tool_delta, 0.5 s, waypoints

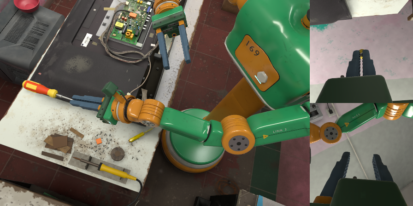R 103 458 303, 12 -1 -99, 88 -46 11, 40. L -147 606 253, -86 42 28, -30 1 -95, 4. Camera 771, 10 92 39, 99 -11 0

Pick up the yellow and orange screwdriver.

R490505500500500500500 L490500495500500500496
